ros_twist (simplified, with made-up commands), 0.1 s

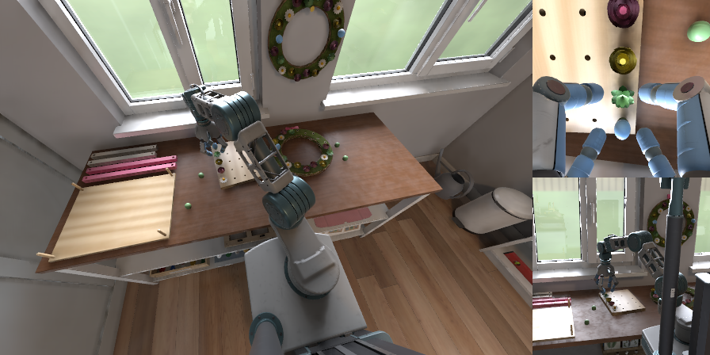R 659 264 865, 7 -3 -100, 61 79 2, 62, tips 0 -40 157, 40 0 157, 0 40 158, -40 0 157. Base. Camera 10 148 1490, 56 -12 -82, -21 -98 0

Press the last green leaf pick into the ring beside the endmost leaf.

twist: {linear: {x: 0.000, y: 0.000, z: 0.000}, angular: {x: 0.00, y: 0.00, z: 0.00}}
gripper: {position: 0.062}
thumb: {thumb_x: 0.000, thumb_y: 0.000, thumb_z: 0.000}
index: {index_x: 0.000, index_y: 0.000, index_z: 0.000}
middle: {middle_x: 0.000, middle_y: 0.000, middle_z: 0.000}
ring: {ring_x: 0.000, ring_y: 0.000, ring_z: 0.000}
cmd_vel: {linear: {x: 0.000, y: 0.000}, angular: {z: 0.00}}
